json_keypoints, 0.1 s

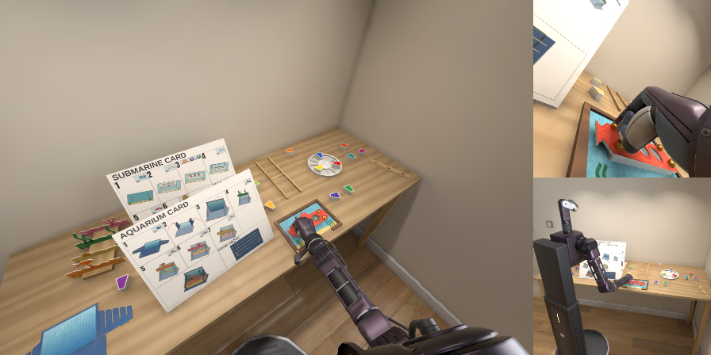R 505 -210 33, 58 12 -81, 81 2 58, 0, tips 18 37 67, 14 42 105, 5 37 62, -8 33 56, -19 33 51. Base. Camera 126 -18 724, 69 -14 -71, -21 -98 0
{"arm": {"points": [435.6, -224.6, 129.6, 496.7, -210.2, 26.9, 512.9, -209.7, 38.5], "thumb": [17.7, 37.0, 67.4], "index": [14.1, 42.4, 105.2], "middle": [5.4, 36.5, 62.2], "ring": [-8.2, 33.3, 56.0], "little": [-19.1, 32.6, 50.6]}, "base": [0.0, 0.0, 0.000]}

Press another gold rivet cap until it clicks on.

{"arm": {"points": [433.7, -224.8, 118.7, 493.6, -210.7, 15.2, 510.0, -210.3, 26.7], "thumb": [17.6, 37.1, 67.5], "index": [14.1, 39.4, 104.2], "middle": [5.5, 36.7, 62.2], "ring": [-8.3, 33.4, 56.1], "little": [-19.0, 32.7, 50.6]}, "base": [0.0, 0.1, 0.000]}
